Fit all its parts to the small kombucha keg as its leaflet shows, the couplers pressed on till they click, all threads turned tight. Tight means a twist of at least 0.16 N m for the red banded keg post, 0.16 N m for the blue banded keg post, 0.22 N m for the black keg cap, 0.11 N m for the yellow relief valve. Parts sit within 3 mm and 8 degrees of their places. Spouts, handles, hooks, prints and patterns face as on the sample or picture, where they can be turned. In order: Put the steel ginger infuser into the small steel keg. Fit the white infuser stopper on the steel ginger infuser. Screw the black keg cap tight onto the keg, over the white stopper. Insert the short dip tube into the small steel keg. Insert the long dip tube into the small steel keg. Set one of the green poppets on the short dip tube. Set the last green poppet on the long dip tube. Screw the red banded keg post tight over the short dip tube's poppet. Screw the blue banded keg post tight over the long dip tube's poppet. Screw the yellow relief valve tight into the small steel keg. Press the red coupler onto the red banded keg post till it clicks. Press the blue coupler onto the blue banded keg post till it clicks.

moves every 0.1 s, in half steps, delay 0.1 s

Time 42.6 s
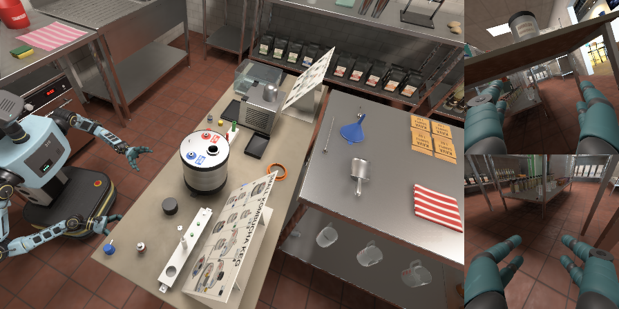C551 R377806366594534502503500400059t519462631i519538631m481538631r481462631e258785329 L387778458578475442452535420112t519566631i519434631m481434631r481566631e282793534

R500552500e500552500 L498552501e500552500
R500550500e500552500 L498552501e500552500
R500550500e500552500 L498552501e500552500
R498550501e500552500 L500550500e502552499
R498550501e500552500 L500548500e502552499
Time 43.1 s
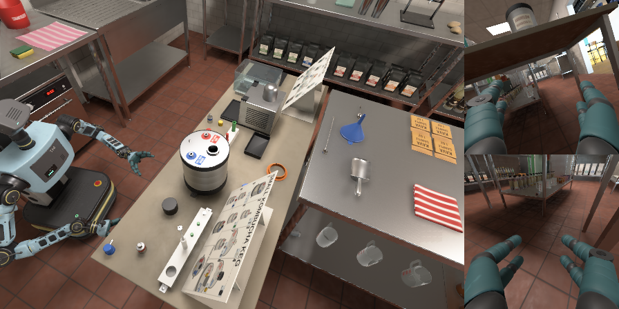C551 R377819366594534502502500400059t519462631i519538631m481538631r481462631e258798329 L387790458578475442452535420112t519566631i519434631m481434631r481566631e282807534

R500552500e500552500 L499550498e502552499
R500550500e502550499 L497550499e499552498
R500550500e500550500 L498550501e500552500
R498548501e500550500 L498550501e500552500
R498548501e500552500 L500550500e500552500
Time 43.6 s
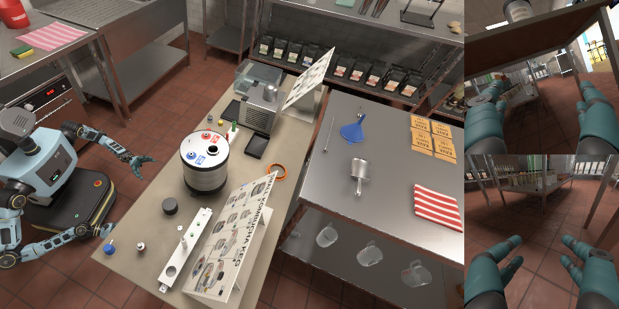C551 R377829366594534502502500400059t519462631i519538631m481538631r481462631e258807329 L387800458578475442452535420112t519566631i519434631m481434631r481566631e282816534

R500550500e500552500 L500552500e500552500
R500550500e500552500 L500548500e500552500
R500552500e500552500 L498550501e500552500
R498550501e500552500 L498548501e500552500
R500552500e500552500 L498552501e500552500
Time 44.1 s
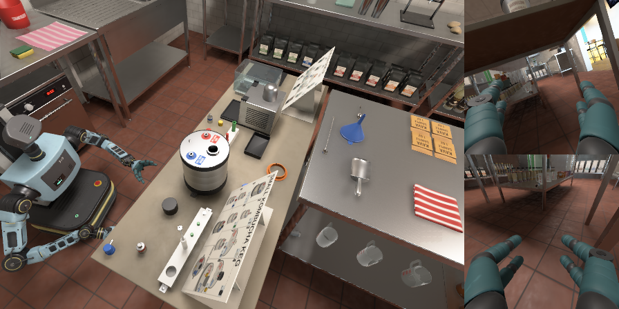C551 R377840366594534502503500400059t519462631i519538631m481538631r481462631e258818329 L387811458578475442452535420112t519566631i519434631m481434631r481566631e283827534

R500550500e500552500 L500550500e500552500
R500548500e500550500 L500550500e500552500
R498544501e501548497 L500546500e502552499
R498538501e502546495 L498540501e499554498
R500532500e502538495 L498532501e499546498
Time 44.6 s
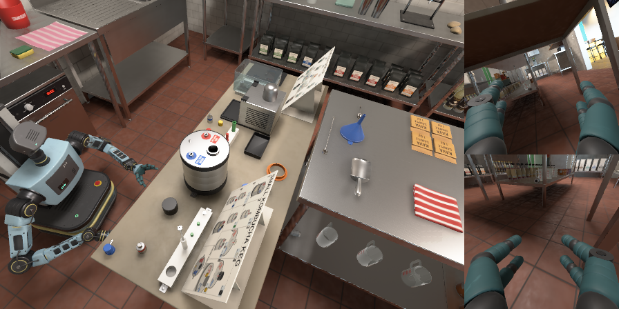C551 R377850366594535502502500400059t519462631i519538631m481538631r481462631e258829329 L387822458578475442452535420112t519566631i519434631m481434631r481566631e282838534

R500524500e501528497 L498522501e499534498
R499514498e500516500 L500514500e502518499
Re500508500 Le502508499
R500502500
hold
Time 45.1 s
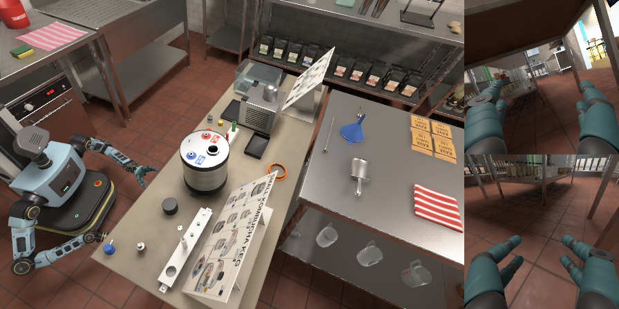C551 R377854366594534502502500400059t519462631i519538631m481538631r481462631e258835328 L387826458578475442452535420112t519566631i519434631m481434631r481566631e282845533

hold
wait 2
B504501502
B511502504
L500500500 B519504507
B526506510
